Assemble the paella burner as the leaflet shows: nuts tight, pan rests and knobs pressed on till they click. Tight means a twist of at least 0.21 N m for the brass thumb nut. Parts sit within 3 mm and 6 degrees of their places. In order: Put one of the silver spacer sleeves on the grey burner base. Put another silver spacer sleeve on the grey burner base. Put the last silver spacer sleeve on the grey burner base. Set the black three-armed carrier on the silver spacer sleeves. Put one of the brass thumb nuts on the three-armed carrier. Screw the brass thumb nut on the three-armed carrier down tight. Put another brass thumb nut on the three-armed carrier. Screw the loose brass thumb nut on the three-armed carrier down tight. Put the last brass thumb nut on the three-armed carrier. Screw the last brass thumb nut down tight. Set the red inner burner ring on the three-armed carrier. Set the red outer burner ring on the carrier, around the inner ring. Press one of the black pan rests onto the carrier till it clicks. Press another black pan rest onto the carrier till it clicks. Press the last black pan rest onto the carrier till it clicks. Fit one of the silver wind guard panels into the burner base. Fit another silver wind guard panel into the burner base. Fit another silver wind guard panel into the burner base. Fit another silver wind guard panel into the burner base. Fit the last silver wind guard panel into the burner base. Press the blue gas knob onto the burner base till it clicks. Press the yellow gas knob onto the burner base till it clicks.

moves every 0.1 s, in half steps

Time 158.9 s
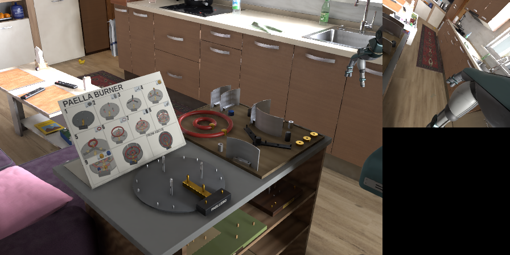C528 R665628608499600500489500599096t515488623i521606624m504606625e683548496

hold
R500496500
R500486500e500486500
R500470500e500468500
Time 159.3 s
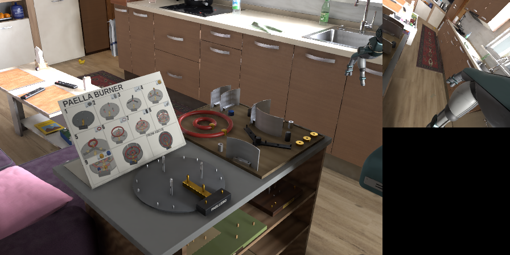C528 R665626608499600500489500599096t515488623i521606624m504606625e683548496

R500458500e500456500
R500448500e500456497
R500446500e500458497
R500452500e500458497
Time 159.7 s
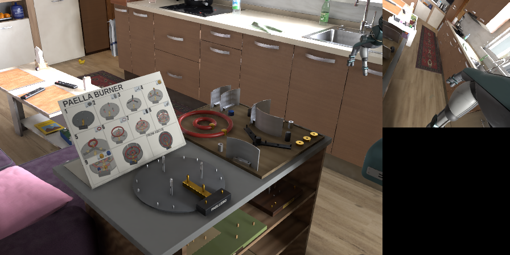C528 R665615608499600500489500599096t515488623i521606624m504606625e683539495

R500458500e500458500
R500458500e500458500
R500458500e500458500
R500460500e500458500
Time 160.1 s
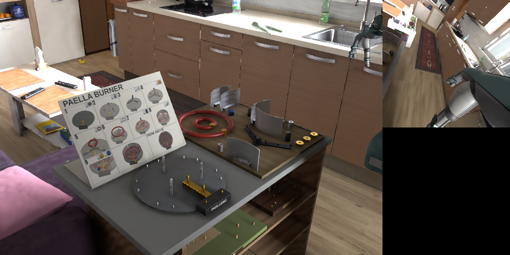C528 R665606608499600500489500599096t515488623i521606624m504606625e683530495

R500460500e498458501
R500460500e500458500
R500458500e500458500
R500464500e500458503
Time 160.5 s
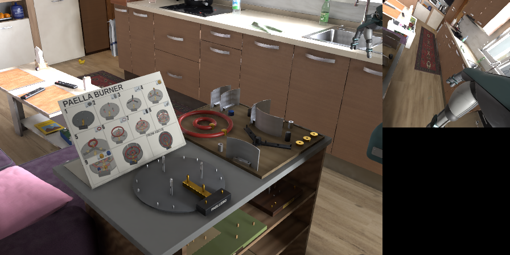C528 R665598608499600500489500599096t515488623i521606624m504606625e683521495

R501474502e499460506
hold
hold
hold
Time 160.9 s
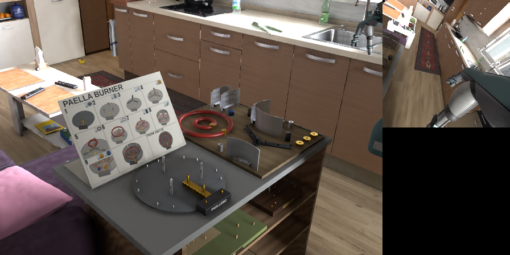C528 R665596608499600500489500599096t515488623i521606624m504606625e683516496

hold
hold
R479510495500494500500
R455524488500486500500
R435534477500480500500
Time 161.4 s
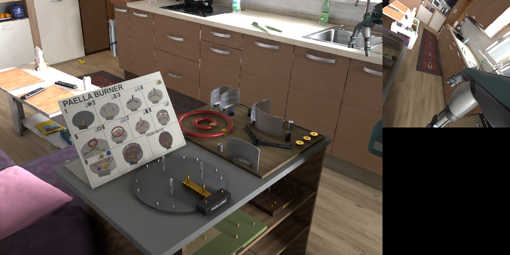C528 R661598607499600500484500599096t515488623i521606624m504606625e683516497

R423540471500476500500
R412546466500472500500
R404550465500470500500
R400552466500470500500
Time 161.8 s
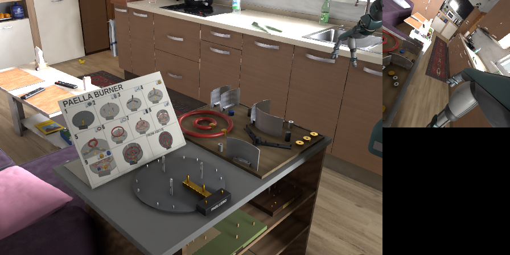C528 R644607601500600500465500594096t515488623i521606624m504606625e685515501

R397552465501470502500
R397552465501470502500
R397552462498470501500
R399550464498472501500
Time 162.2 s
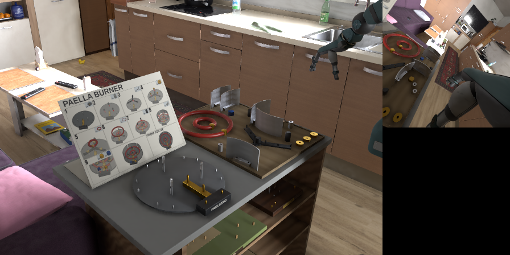C528 R627617595501600500448500586096t515488623i521606624m504606625e682515511

R401548465500474503500
R409544464501476502500
R418540467501478502500
R430534474500482503500
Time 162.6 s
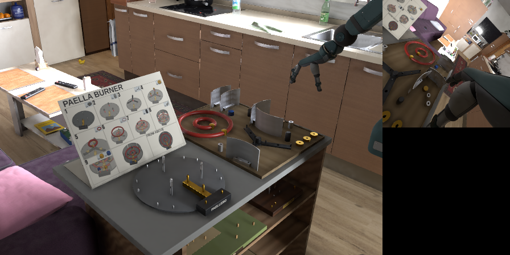C528 R607628588501600500432500573096t515488623i521606624m504606625e673515521

R442528477500488503500
R464516484498492501500
hold
hold
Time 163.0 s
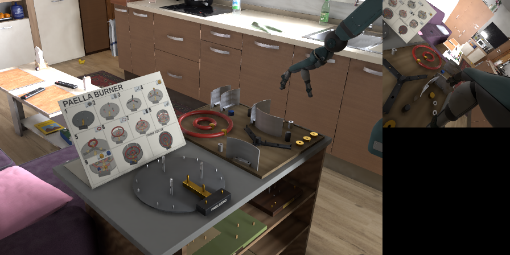C528 R600632585501600500428501569096t515488623i521606624m504606625e668516525

R499500498
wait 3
Ri501500500
Ri502500500m501500500
Ri502500500m502500500
hold
hold
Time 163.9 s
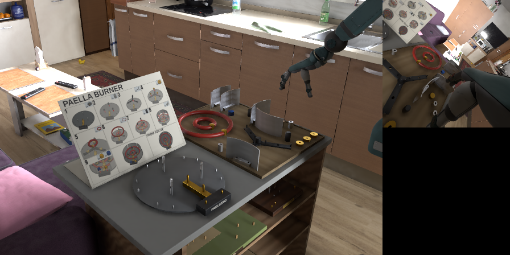C528 R599632585500600500428500569096t515488623i523606624m506606625e668516525

hold
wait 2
R476504490501494502500t500501500i501499500m500498500
R452508480501488502500t500504501i501495501m500495500
R429512472500482500500t500504501i500496501
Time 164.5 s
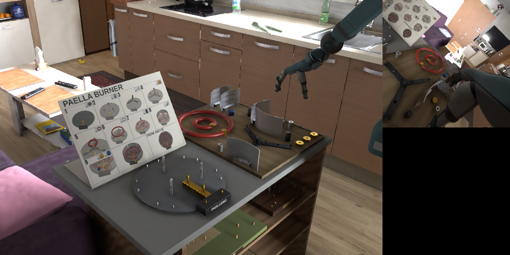C528 R593633583500600500424500565096t515490624i524602625m506603625e665517526

R414512465500480500500t500510502i500495501
R404514458500478500500t500507500i500494500m500496500
R399514454498478501500t500511500i500489500m500489500
R395514452498480501500t500507501i500497501m500495500
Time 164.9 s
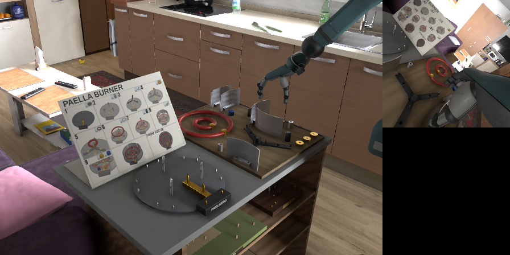C528 R576635576501600500416500554081t515500625i524594625m506597625e655520530

R393514453500480503500t500519501i499491501m500489500
R393516453501480502500t500503500i500492500m501491500
R395516452501482502500t500505499i500493499m501488500
R395516452500484503500t500503499i500494499m500494500
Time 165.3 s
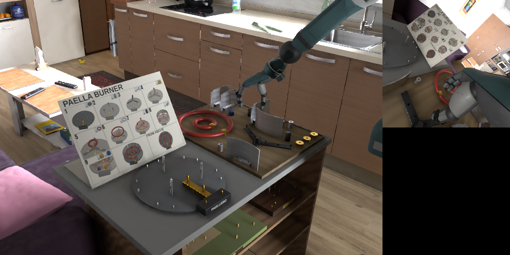C528 R552639566500600500408500540059t515510625i524585626m507583625e641526531

R396514454500484503500t500507499i500490499m500491500
R403518456498486501500t500508500i500490500m500495500
R411522460498488501500t500503500i500495500m500495500
R431536468500490503500t500503500i500496500m500495500
